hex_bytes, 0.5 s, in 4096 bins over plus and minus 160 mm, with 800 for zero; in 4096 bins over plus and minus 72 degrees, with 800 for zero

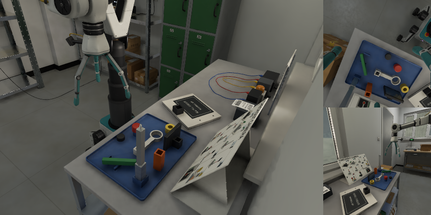R -191 380 636, 0 100 0, 64 0 77, 175, tips 0 -96 200, 83 48 200, -83 48 200. Base. Camera 1407, 3 56 82, 100 -6 0

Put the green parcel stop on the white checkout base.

7A87ED8A18008008001EA8008B080176A7A68028967A6802800800800
